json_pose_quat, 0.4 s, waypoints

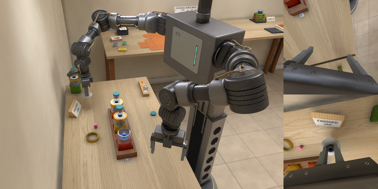R 528 -402 994, 0 0 -100, -22 -98 0, 21. L 430 311 1093, 0 0 -100, -68 73 0, 110. Base. Camera 858 826 1832, -42 -71 -57, -87 50 1
{"right": {"position": [0.528, -0.402, 0.994], "rotation": [0.001, 0.994, -0.108, 0.002], "gripper": 0.021}, "left": {"position": [0.430, 0.311, 1.093], "rotation": [0.001, -0.366, 0.930, 0.000], "gripper": 0.110}, "base": [0.000, 0.000, 0.000]}

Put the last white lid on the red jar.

{"right": {"position": [0.542, -0.252, 1.017], "rotation": [-0.002, 0.993, 0.118, 0.003], "gripper": 0.016}}
